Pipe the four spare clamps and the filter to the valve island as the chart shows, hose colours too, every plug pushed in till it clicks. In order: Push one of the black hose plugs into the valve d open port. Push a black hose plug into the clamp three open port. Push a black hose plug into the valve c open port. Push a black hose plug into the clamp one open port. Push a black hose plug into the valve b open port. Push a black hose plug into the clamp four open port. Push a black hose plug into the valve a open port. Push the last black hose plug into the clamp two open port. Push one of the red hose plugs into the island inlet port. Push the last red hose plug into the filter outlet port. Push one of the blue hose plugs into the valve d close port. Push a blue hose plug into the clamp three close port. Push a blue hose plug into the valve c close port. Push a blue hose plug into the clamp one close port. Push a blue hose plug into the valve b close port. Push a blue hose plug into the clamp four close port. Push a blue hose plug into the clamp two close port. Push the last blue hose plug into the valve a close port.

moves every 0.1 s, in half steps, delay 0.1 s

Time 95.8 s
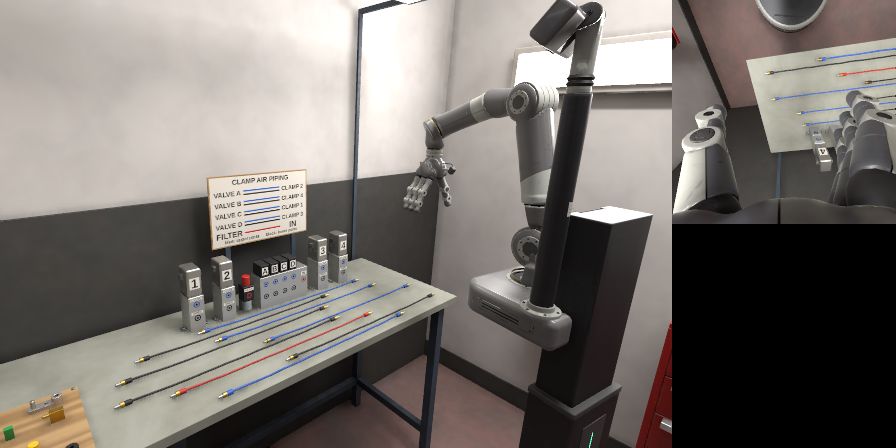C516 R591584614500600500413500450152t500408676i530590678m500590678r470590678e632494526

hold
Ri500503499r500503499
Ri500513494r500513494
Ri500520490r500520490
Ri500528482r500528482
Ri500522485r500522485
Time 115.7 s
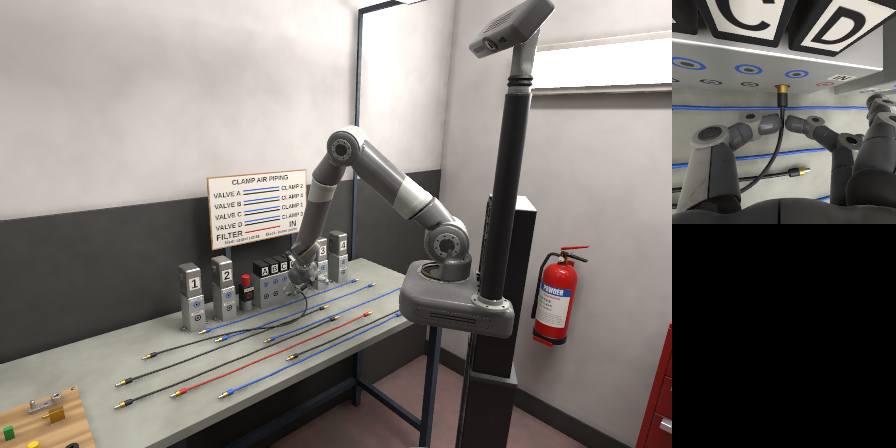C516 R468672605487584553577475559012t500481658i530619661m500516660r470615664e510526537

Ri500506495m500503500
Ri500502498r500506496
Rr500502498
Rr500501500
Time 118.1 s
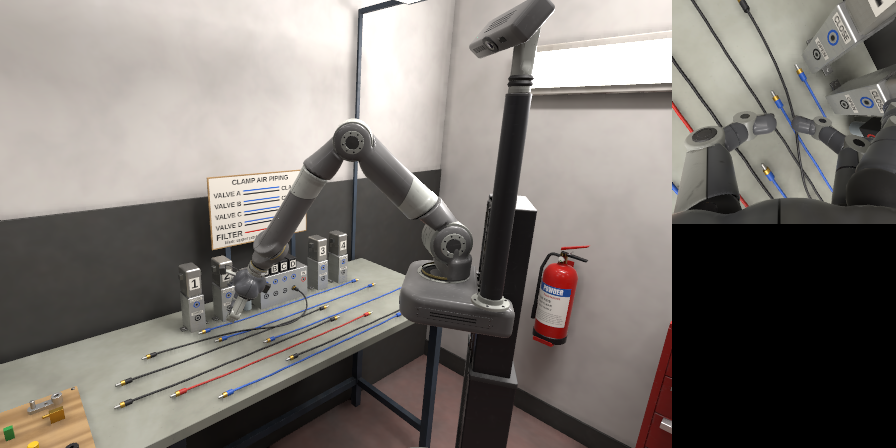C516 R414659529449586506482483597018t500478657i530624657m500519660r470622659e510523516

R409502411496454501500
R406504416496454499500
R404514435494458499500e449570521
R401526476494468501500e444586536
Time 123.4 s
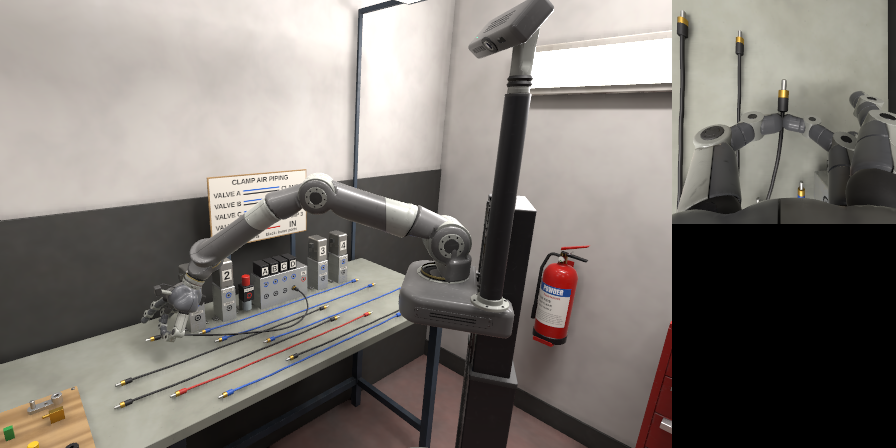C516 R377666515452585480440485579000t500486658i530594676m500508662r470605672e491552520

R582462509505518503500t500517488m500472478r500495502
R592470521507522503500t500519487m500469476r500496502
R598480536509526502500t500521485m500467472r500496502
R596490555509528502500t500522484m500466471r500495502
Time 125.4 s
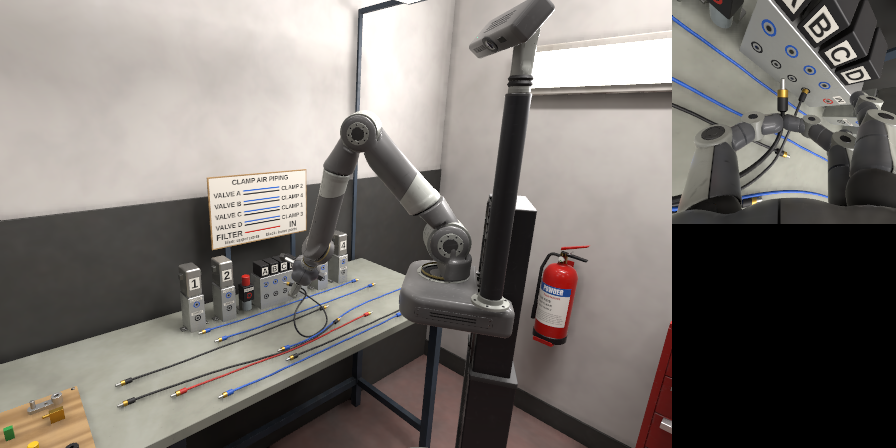C516 R472659591473573563538448577000t500487659i530594677m500507662r470595676e518516526

R586502576511532494500t500521485m500467472r500499500
R586502576511530494500
R585506574509530492500t500522484m500465471
R587514571509530492500t500520486i500498500m500468475r500499501
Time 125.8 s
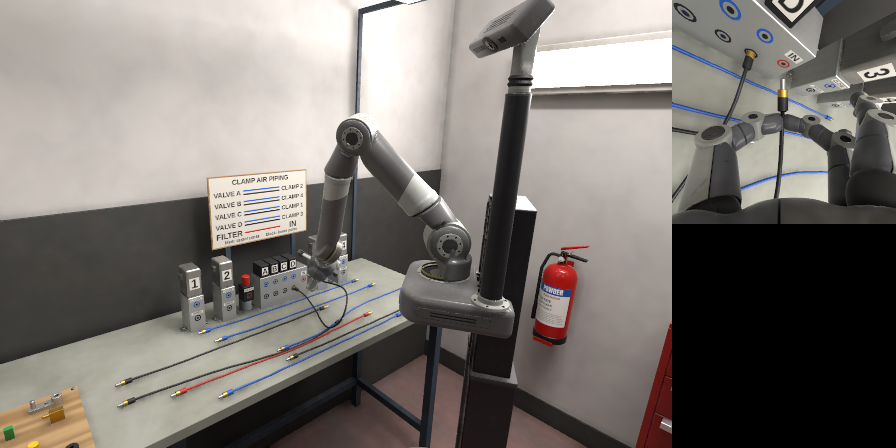C516 R492659608492569572552441562000t500487659i530594677m500507662r470594676e515519529

R572526569509528492500t500519487m500470477
R545544566507522494500m500470476e458556542
R518554555505514497500i500501500
R498550539502506498500t500521485m500468473r500501500
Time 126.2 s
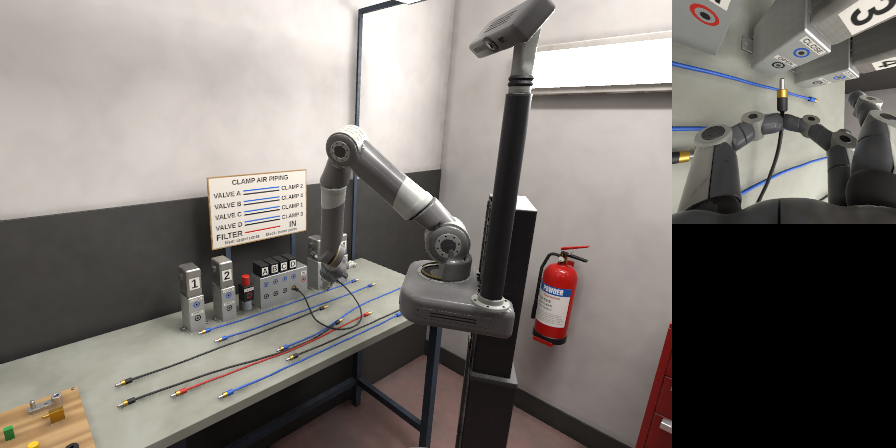C516 R503668622508565575559436549000t500487659i530593677m500507662r470593677e507530537

R488534519t500523483m500465470r500501499
R491514506i500501500
R498504500t500522484m500466471
Rt500519486i500497501m500470476r500497501
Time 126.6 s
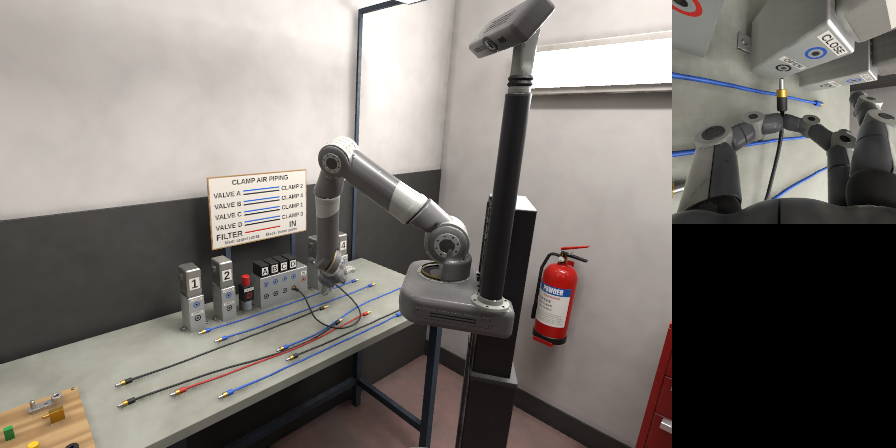C516 R502673625508565575559436549000t500487659i530594677m500507662r470594676e504535540

Rt500516489i500494502m500475481r500493503
Rt500513492m500479486r500494502
Rt500512492i500499501m500480486r500499501
Ri500502499r500503499
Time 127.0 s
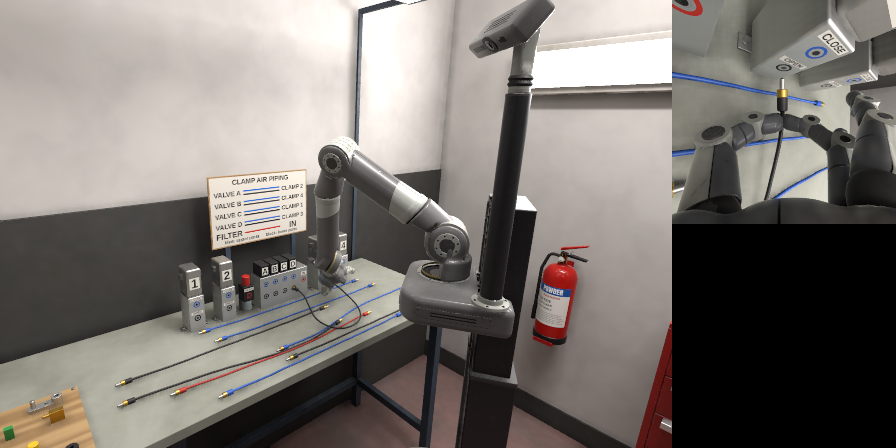C516 R502673625508565575559436549000t500487659i530590678m500507663r470588679e504535540

Ri500503499m500480486r500505498
Ri500503499
Ri500503499r500503499
Re494504489
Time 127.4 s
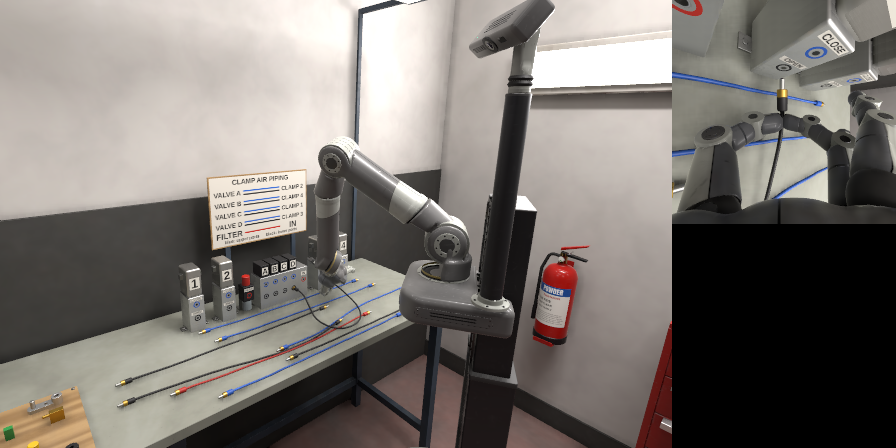C516 R502673625508565575559436549000t500487659i530593677m500507662r470593677e504535540

Re486510470
Re481516457
Re478520454
Re477520452
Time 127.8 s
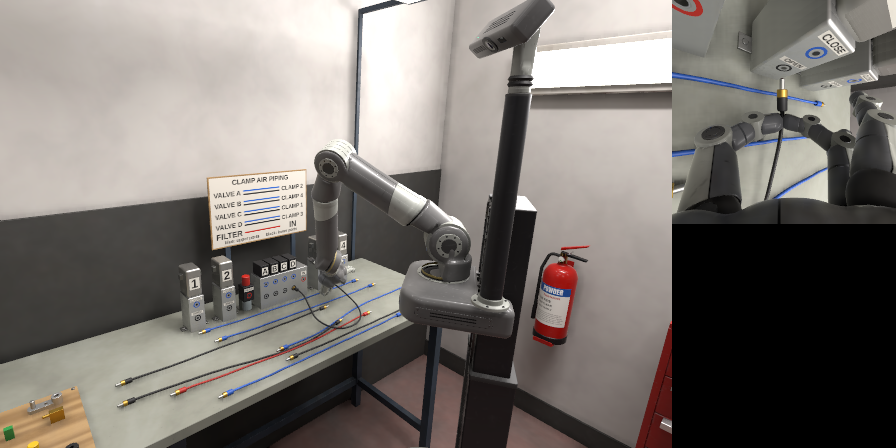C516 R502673625508565575559436549000t500487659i530594677m500507663r470594677e500538531

Re480524453
Re482526453
Re482526453
R500498500e484528454
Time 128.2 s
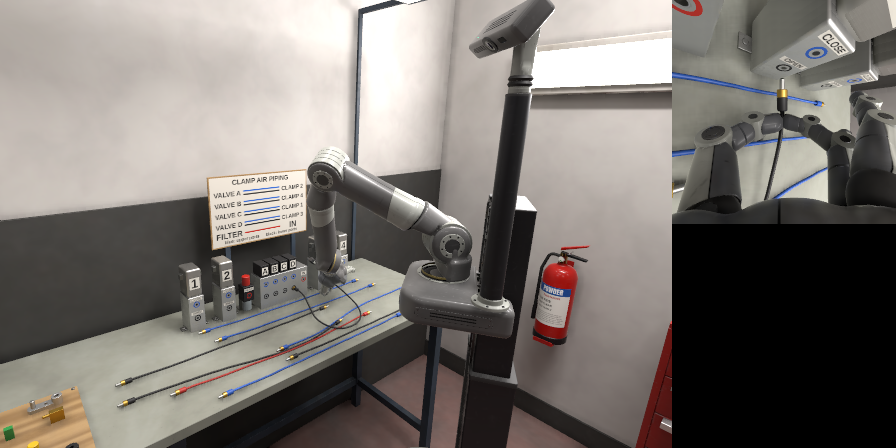C516 R502673625508565575559436549000t500487659i530594677m500507663r470594677e496543521

Re485528456
Re485530460
Re488528464
R502502502500504498500e486540454
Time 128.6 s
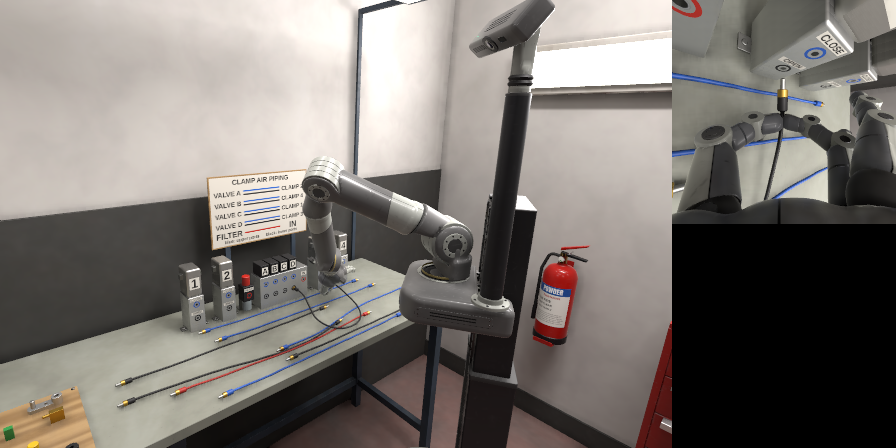C516 R502673625508565575559436549000t500487659i530594677m500507663r470594677e493549513

R501500504497508497500e482564434
R495500505497508497500t500514491m500478485
R491500504495510497500t500516490m500475482
R491498504495510495500t500518488m500472479
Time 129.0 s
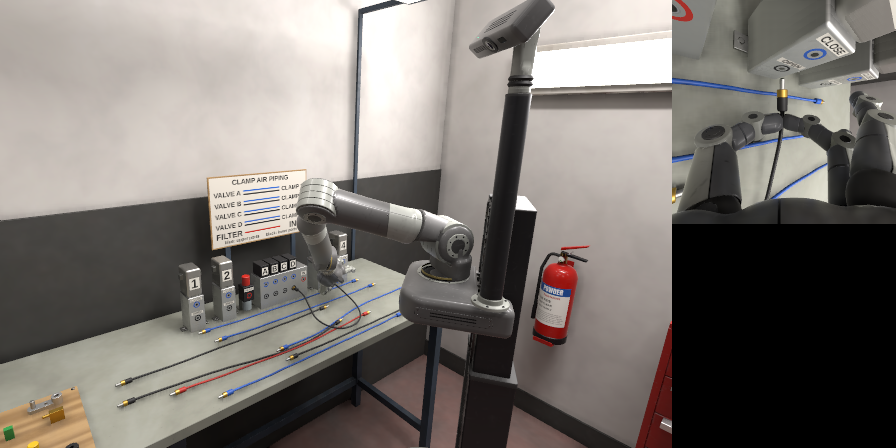C516 R501673626515567572561436547000t500487659i530594677m500507662r470594677e489567496

R489496504497508495500t500520486m500470476
R492498510497508497500t500522484m500467472
R495500513m500467473
R492500512498502498500t500518487i500496501m500472478r500496501
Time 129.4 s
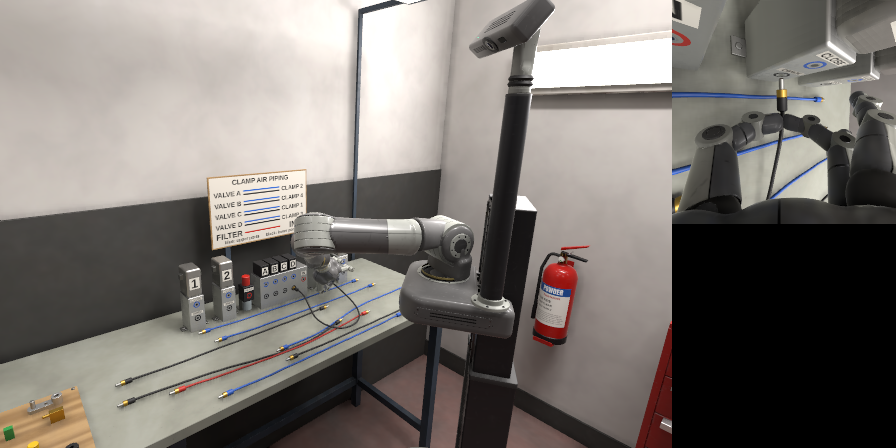C516 R499673628520569570562436545000t500487659i530594677m500507662r470594677e488580491

R490500510t500515490i500495502m500476483r500494502
R490500512t500512492i500496501m500480486r500496501
R487500517t500515490i500501500m500477483r500501500
R482498520t500517488i500503499m500473480r500503499
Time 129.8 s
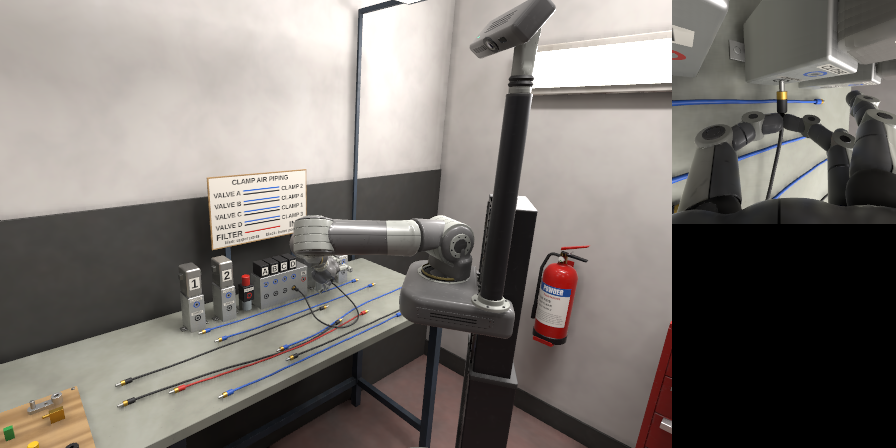C516 R499673629522569569561435546000t500487659i530590678m500507662r470590678e487582493

R477496527t500519487m500471477r500504499
R476494530t500521485i500502499m500468474
R471492529t500523484i500502499m500466471r500502499
R467490526t500523482m500465469
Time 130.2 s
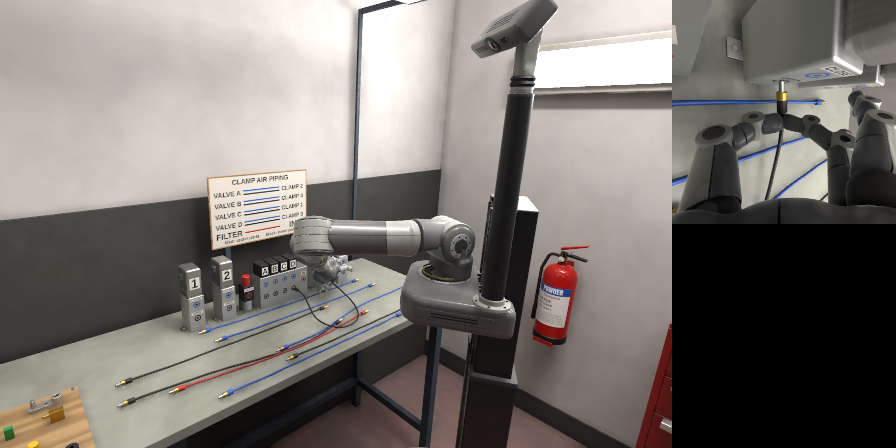C516 R499674630523570568560435547000t500487660i530593677m500507662r470594677e487583495

hold
R467486519
R471486516m500465469
R476486513
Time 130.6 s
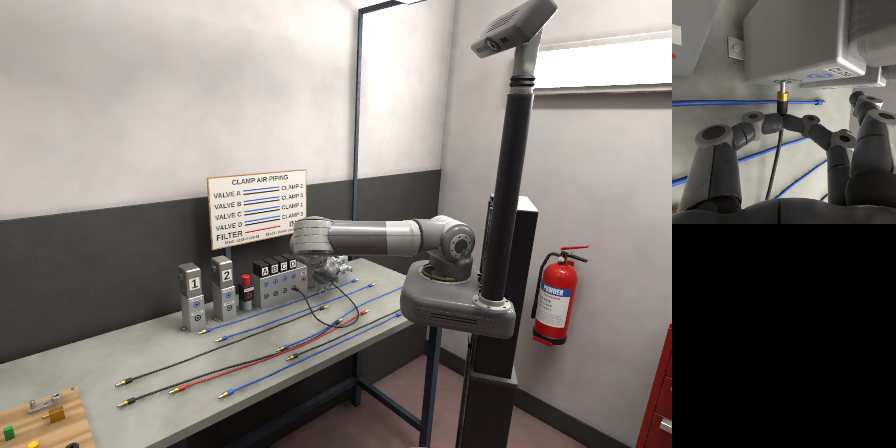C516 R497673630521569569561435546000t500487659i530594677m500507662r470594676e487582494

R496496501
R500498500
hold
hold
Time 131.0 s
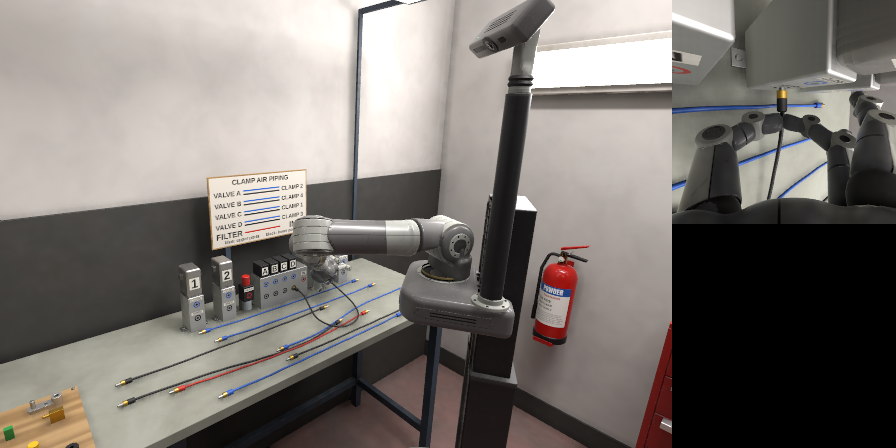C516 R497673630521569569561436546000t500487659i530594677m500507662r470594676e487582493

hold
R495498507
R492498512
R491500514
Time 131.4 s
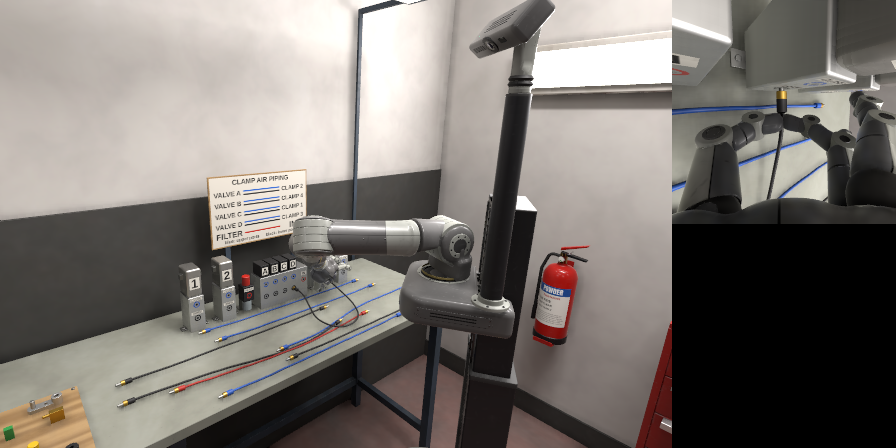C516 R497673630521569569561436546000t500487659i530594677m500507662r470594676e487582494

R487498517
R486498521
R487498525
R492498522t500523483
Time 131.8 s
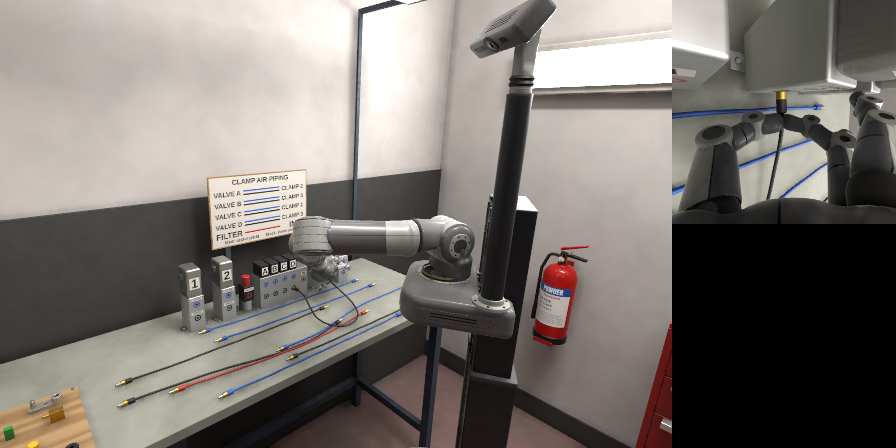C516 R496673631521570569561436546000t500487659i530594677m500507662r470594676e487582495

hold
hold
R487498517
R484498514
R484498512
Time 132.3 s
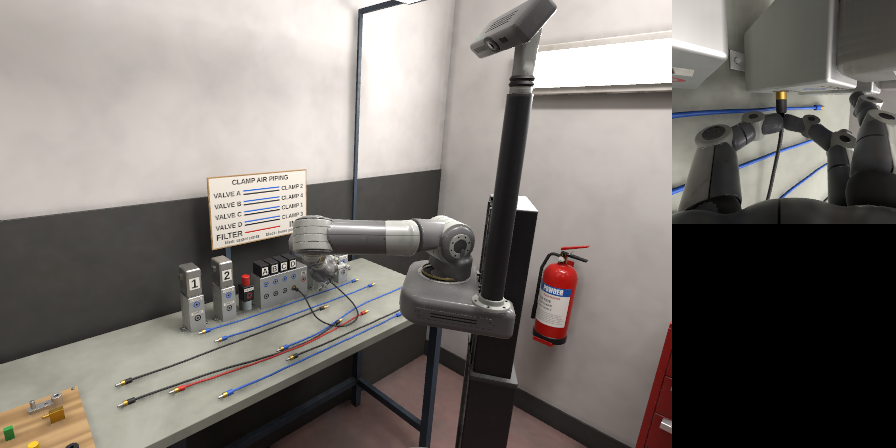C516 R496673631521570569561436546000t500487659i530594677m500507662r470594676e487583495

R490498508
R495498505
R500498500
R503498497
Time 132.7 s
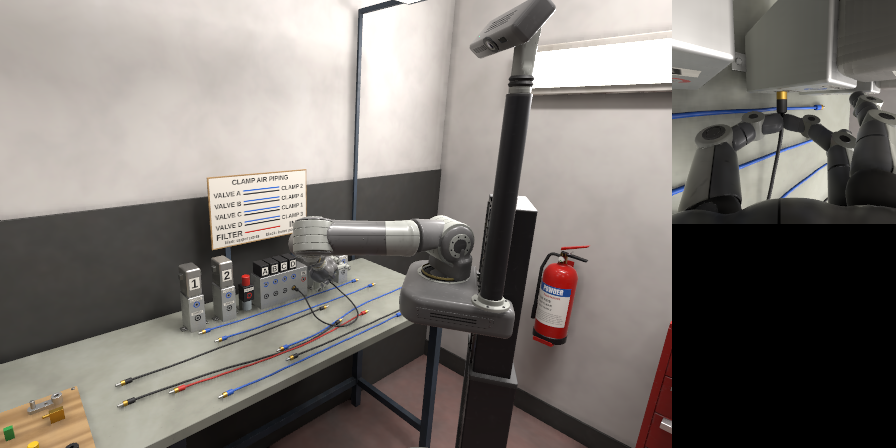C516 R496673631521569569561436546000t500487659i530594677m500507662r470594676e487582494

R503498497
hold
Rt500521485i500499500m500468474r500499501
Rt500518488i500496501m500472479r500496502
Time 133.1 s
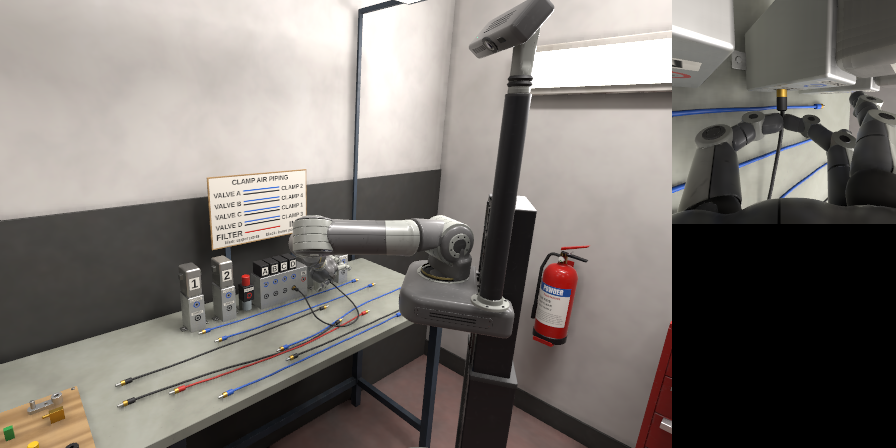C516 R496673630521569569561436546000t500487659i530594677m500507663r470594676e487582494

Rt500516489i500496502m500475481r500495502
Rt500510492i500506498m500483486r500505498
Rt500500496i500521489m500499494r500523488
Rt500493498i500529482m500510497
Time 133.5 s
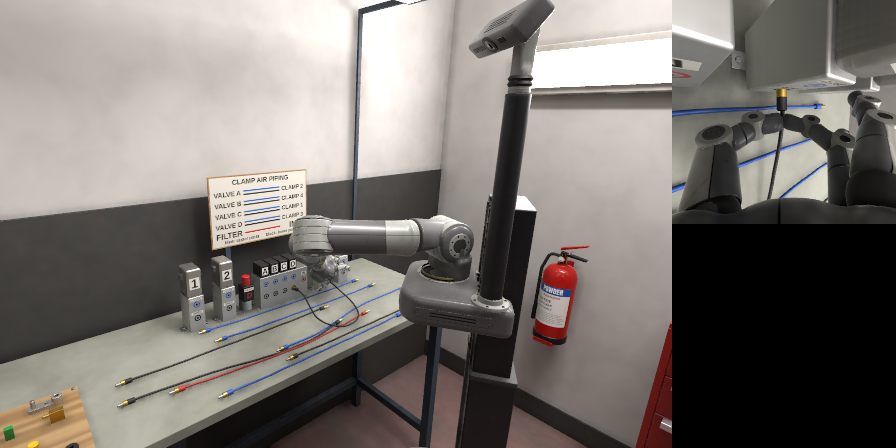C516 R497673630521569569561436546000t500487659i530598675m500508662r470599675e487582494

Rt500492499i500524484m500512498r500519488
Rt500491500i500517488r500509493
Rt500495501i500508494r500505496
Rt500498500i500504497m500502500r500505496
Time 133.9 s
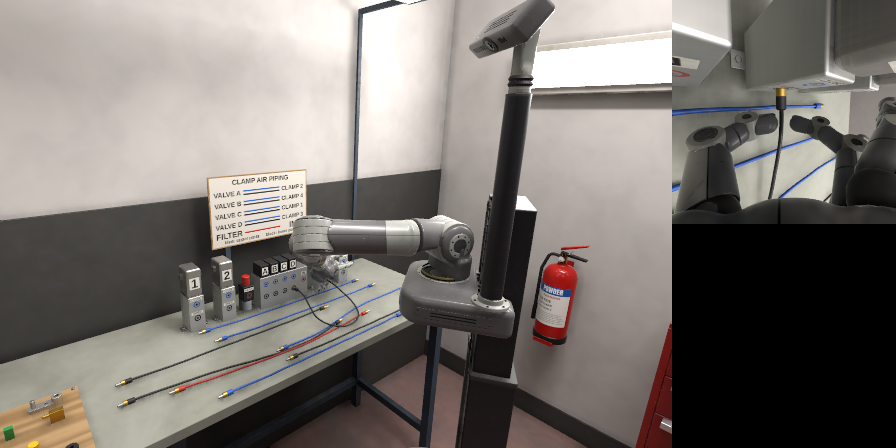C516 R497673630521569569561436546017t500479658i530624658m500519660r470615665e487582494

hold
Rt500501500r500505496
Rr500505496
Rr500505496
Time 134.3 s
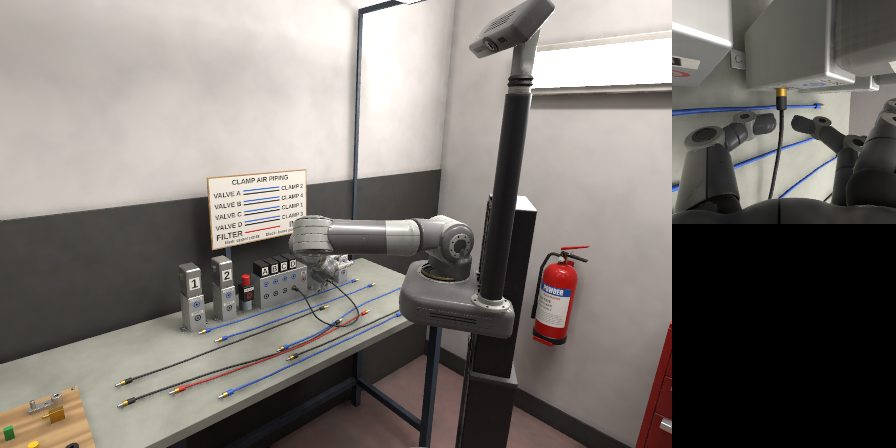C516 R497673630521569569561436546017t500479658i530625657m500519660r470620662e487582494

R500498498r500505495
R497488486e506502478
R496472472
R507452458
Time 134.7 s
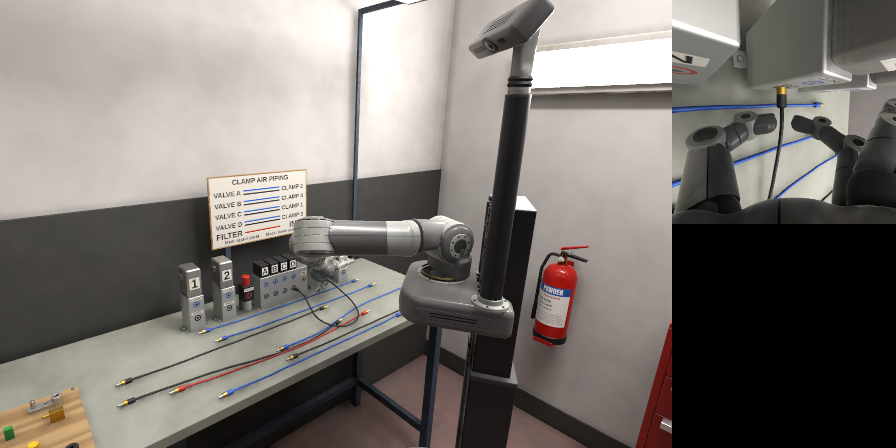C516 R496670627521569569561436546017t500479658i530625657m500519660r470624657e488581489

R519440447498506502500
R515452446496524509500
R505470448495540513500
R492486455493550516500
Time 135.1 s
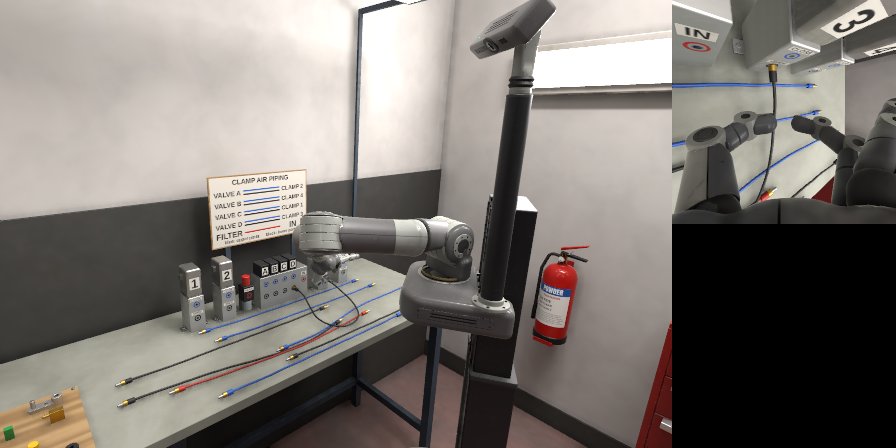C516 R499659615526572564573442536017t500479658i530625657m500519660r470625657e493576478

R486496462494554518500
R485500466496554519500
R484502465498552519500
R482500463500552518500
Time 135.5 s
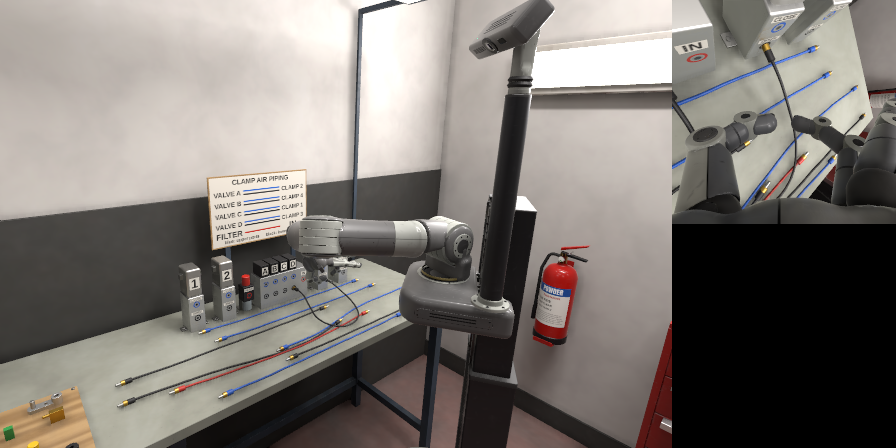C516 R496659606538579549589455504017t500479658i530625657m500519660r470625657e492577480

R482500465502554520500
R483504467504554520500
R484508465506554519500
R484518463508554519500
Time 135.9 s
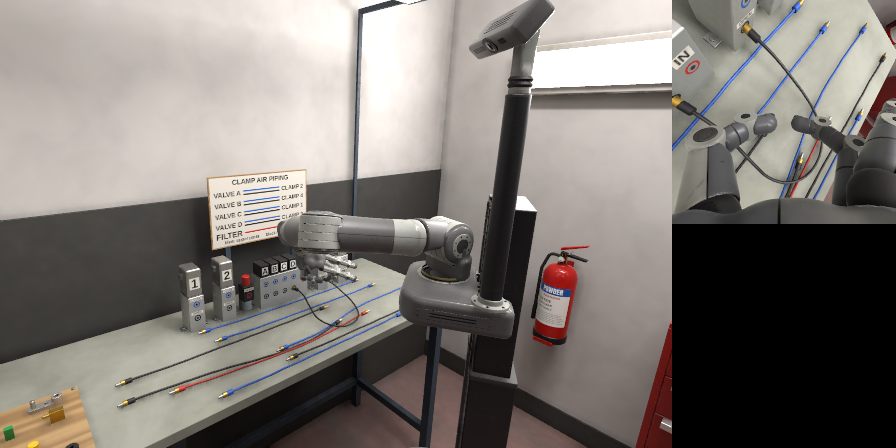C516 R492660597542583536589470466017t500479658i530625657m500519660r470625657e492575482

R482530463510552516500
R483540467511548514500
R486544470511544512500
R489538478508534509500
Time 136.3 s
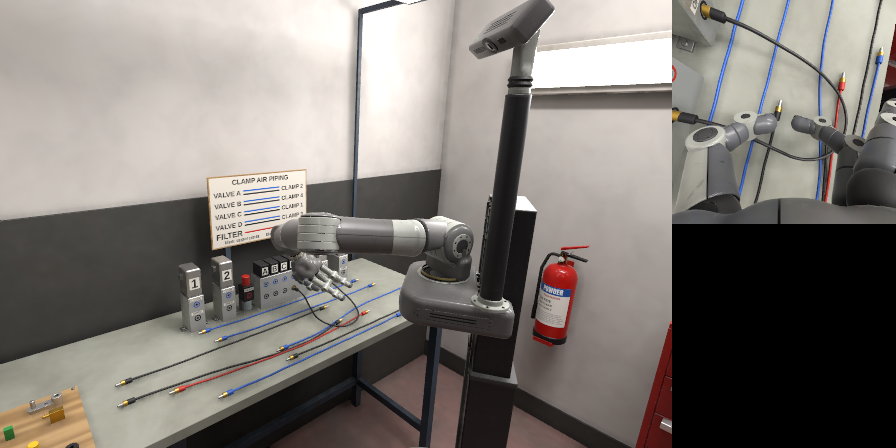C516 R489668589544585527572484432017t500479658i530625657m500519660r470625657e491577483

R493528485505524505500
R496516493503514503500
hold
hold
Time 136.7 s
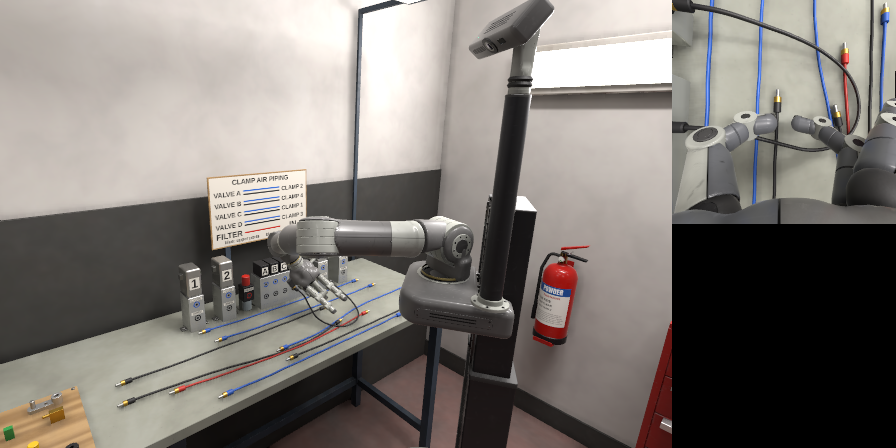C516 R488672587545586524564488424017t500479658i530625657m500519660r470625657e490579484

hold
R500522500500500500500
R500546498500502500500
R498552498
R498544500e497534503
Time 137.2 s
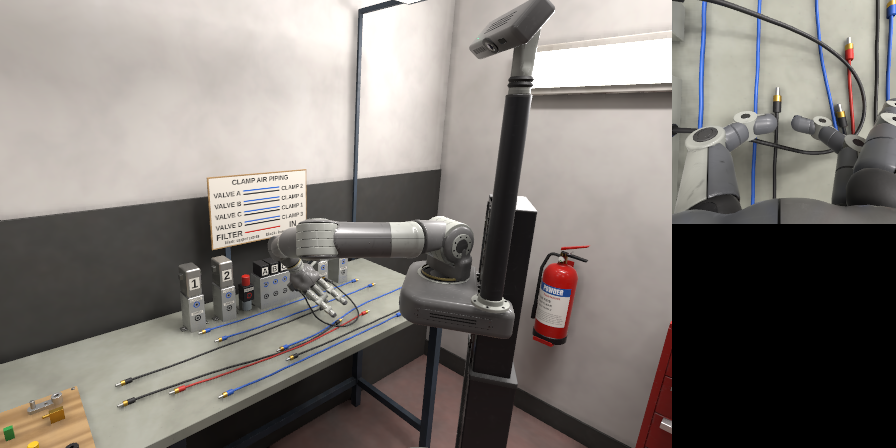C516 R487678587545586523563488423017t500479658i530625657m500519660r470625657e490583485

R500534500e497528505
R500524500500500500500
R500512500
Rt500503501m500496500
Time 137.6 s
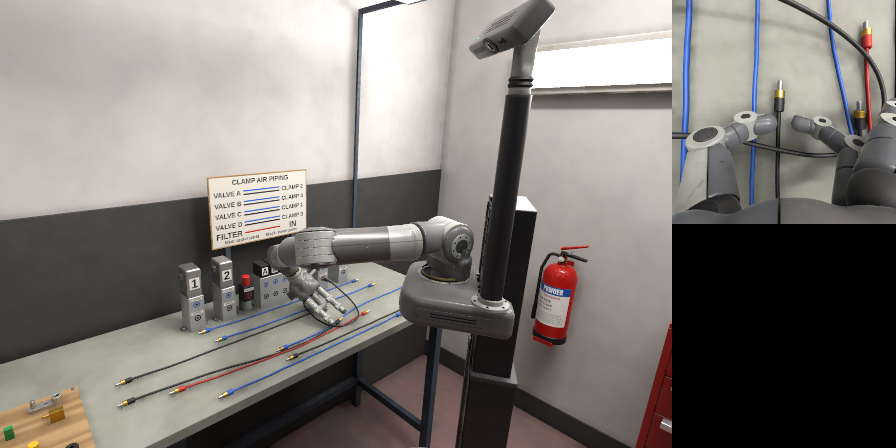C516 R487684587546586523563488423016t500480657i530625657m500519660r470626655e489587486

R502510498t500504501m500495500
Rm500495500
Rt500499500m500495500
Rt500499500m500495500
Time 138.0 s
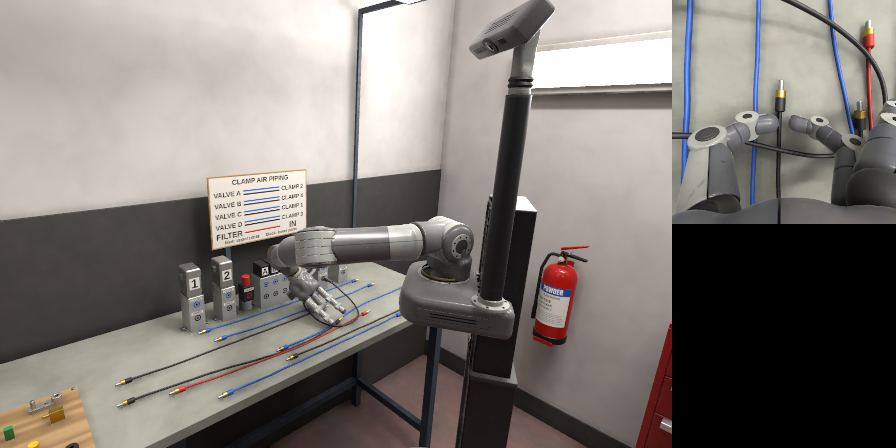C516 R487684587545586523563488423010t500481658i530625657m500515660r470627655e489587486

Rm500495500
Rm500495500
Rm500495500
Rm500495500
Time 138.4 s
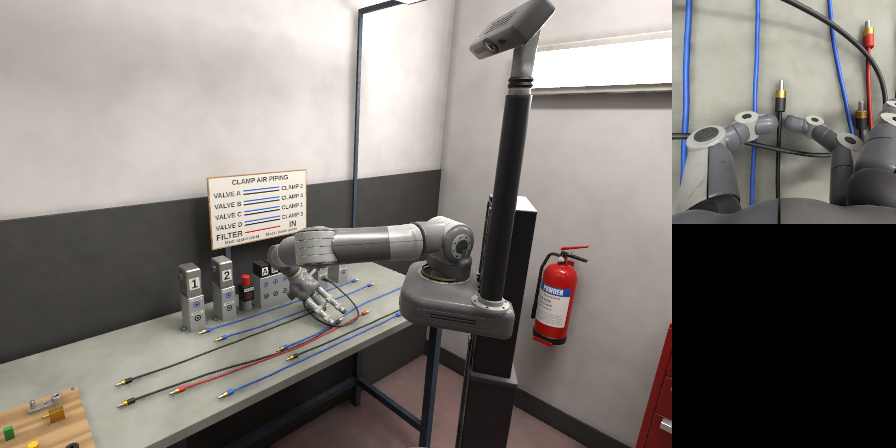C516 R487684587545586523563488423005t500480657i530625657m500509660r470627655e489587486

Rm500495500
R502506498t500503499m500497498r500498503
R500498498t500510496i500497503m500488492r500496504
R500486498t500518491i500494505m500478483r500493506
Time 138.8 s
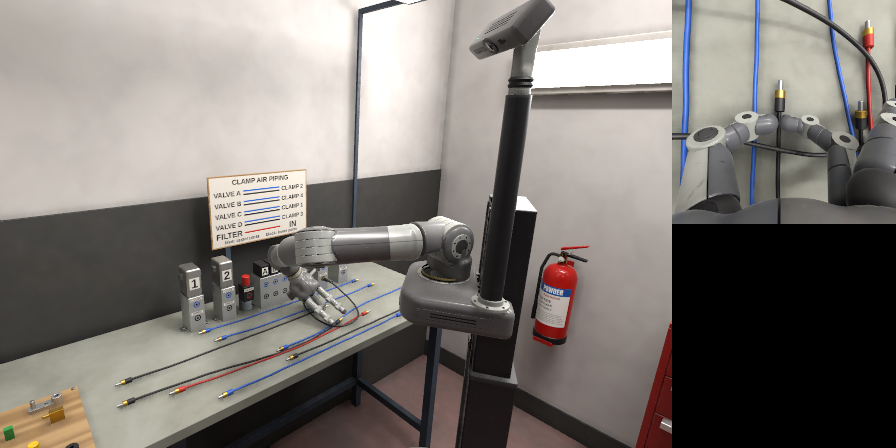C516 R487684587545586523563488423000t500481657i530625657m500504659r470626655e489586486

R502470498t500522487i500491508m500471476r500493506
R502458500t500522486i500492506m500470475r500493506
R500454502t500522485i500492506m500469474r500492506
R500460502t500523485i500492506r500492506
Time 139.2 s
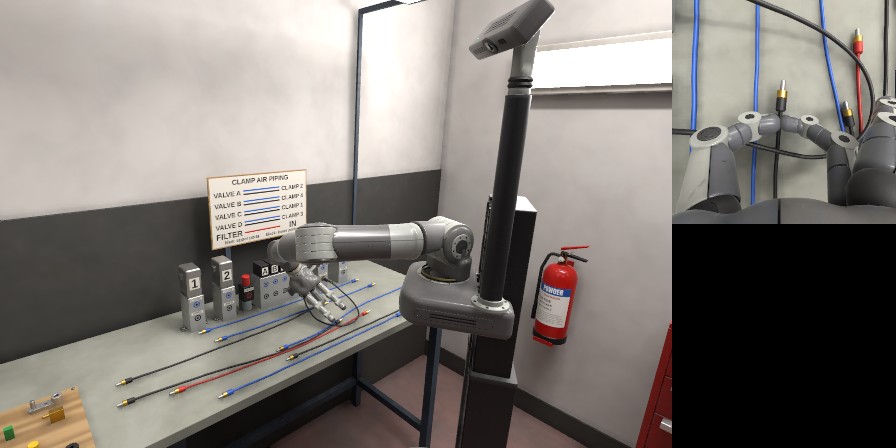C516 R487677587545586524563488423000t500484658i530616665m500504660r470619662e490582485

R500478500i500492505m500468473r500492506
Rt500523484i500492505r500492505
R500500500r500492505
Rt500524483i500493504r500492505
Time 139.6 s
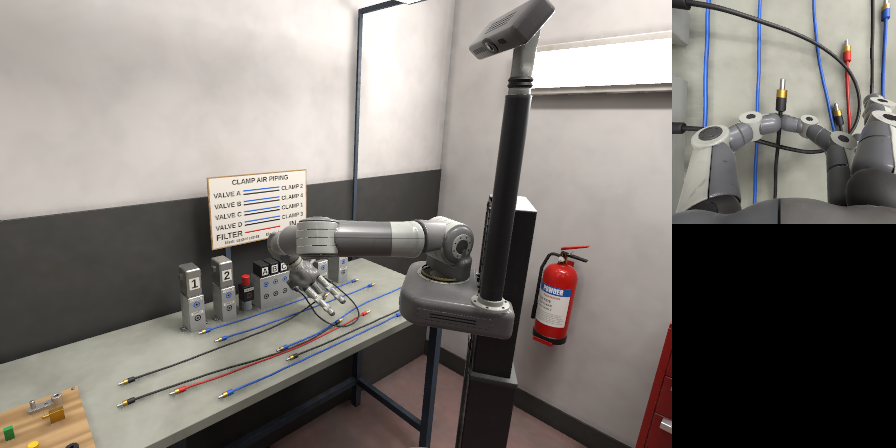C516 R487673587545586524563488423000t500484659i530606671m500504661r470609669e490580484

Ri500493503r500492505
Ri500494503r500492504
Ri500495502m500467471r500493503
R500506500i500495502r500495502
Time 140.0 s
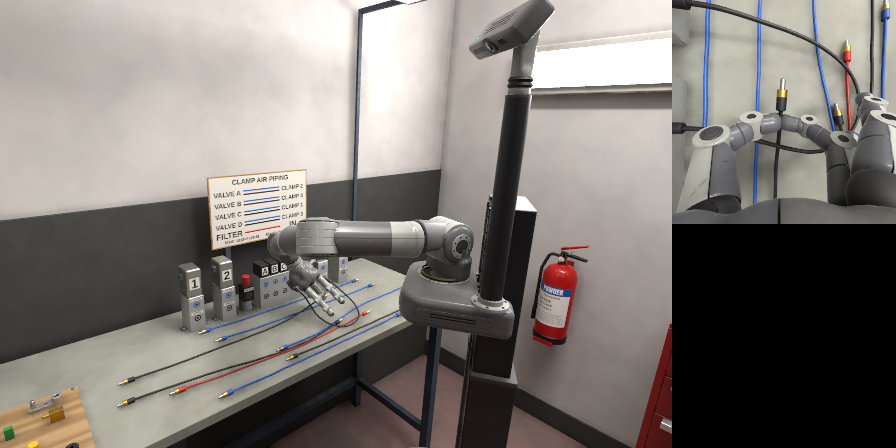C516 R487673587546586524563488423000t500485660i530599674m500504661r470599674e490580484

R500528500r500496502
R500548500
R500548500
R500538500
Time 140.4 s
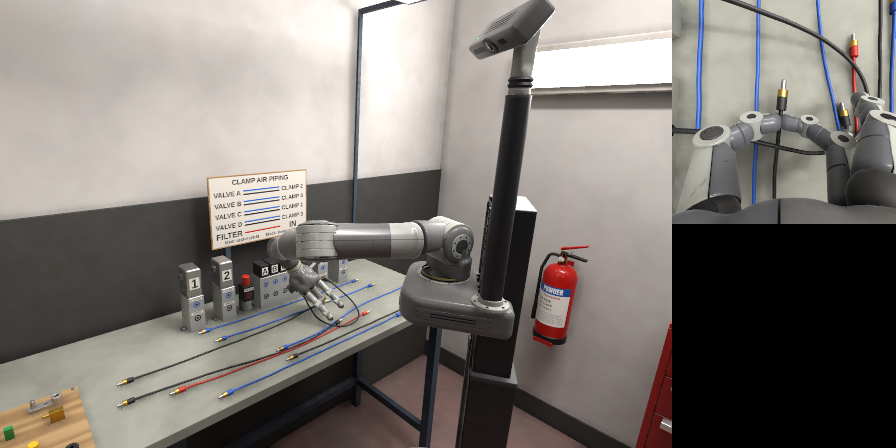C516 R487680587546586523563488423000t500485660i530595676m500504661r470595676e489585486

R500522500
R502518498
hold
hold
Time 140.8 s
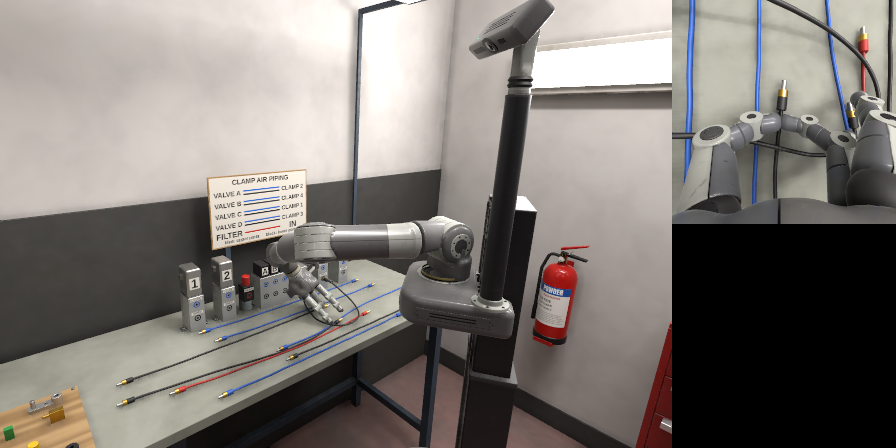C516 R487682588547586521563484424000t500485660i530595676m500504661r470599674e488585489

hold
hold
Ri500501500m500468472r500496502
Rt500516488i500509496m500479482r500505497
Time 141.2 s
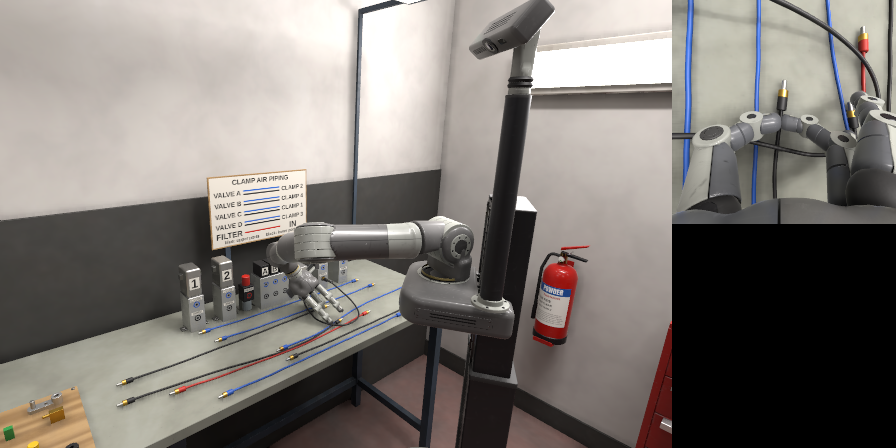C516 R487682588547586520563484424000t500485660i530595676m500504661r470599674e488585489

Rt500503495i500520489m500499494r500516490
Rt500495498m500513499r500520487
Rt500493498i500516489m500515499r500518488
R502502498t500492500i500514489m500515501r500516487
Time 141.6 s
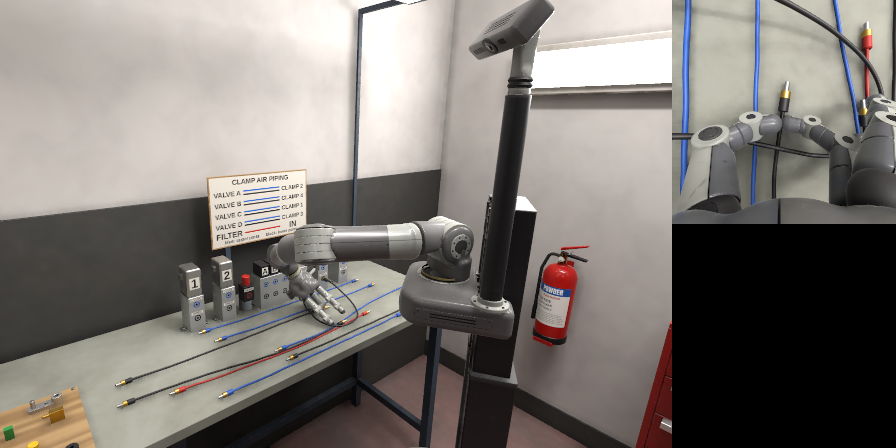C516 R487684587546586522563487423006t500483657i530614666m500513659r470617663e489586487

Rt500493501m500507501r500514488
Rt500494501m500501500r500510490
Rm500499500r500510490
hold
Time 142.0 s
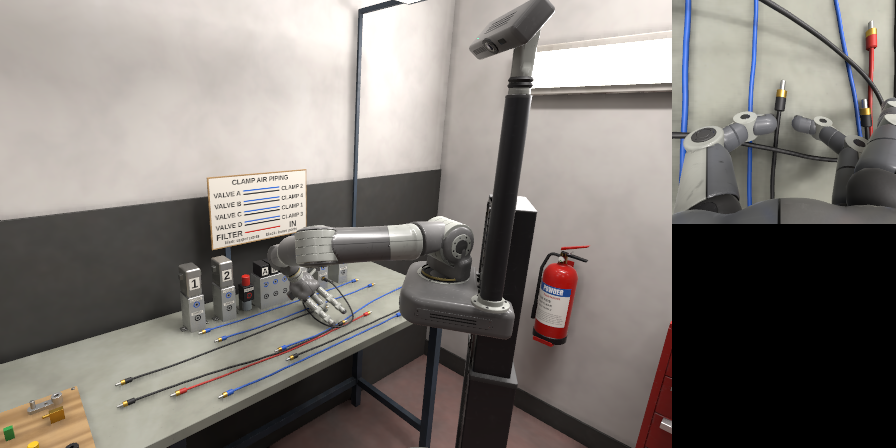C516 R487684587545586524563488423018t500478657i530624657m500519660r470628654e489586486

Rr500504496
Rr500496504
R500496502t500498502r500493507
R500480502
